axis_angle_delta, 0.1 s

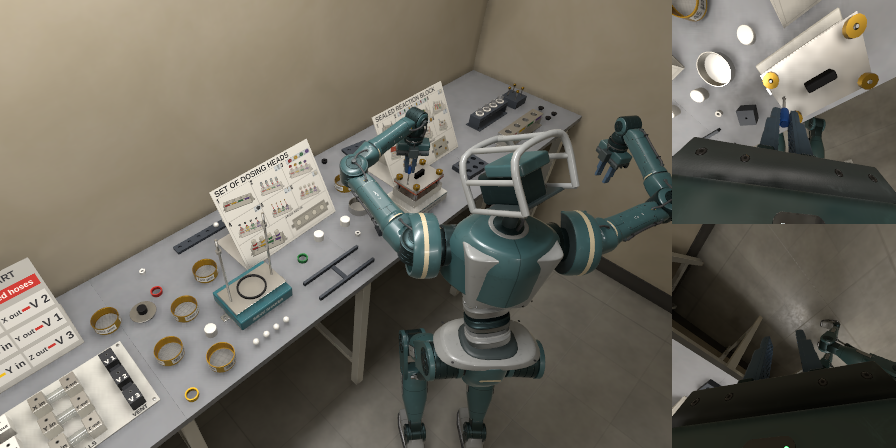R 455 -504 1022, 0 0 -100, -98 -20 0, 33. L 512 171 1020, -1 0 -100, -5 -100 0, 12. Base. Camera -837 471 2094, 71 -2 -71, -2 -100 0

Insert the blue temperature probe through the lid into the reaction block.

right position: 0.0 0.0 0.0; rotation: -0.21 -0.68 -0.70 0.1
left position: -0.1 0.0 -0.6; gripper: 0.8
base: 0.0 0.0 0.0
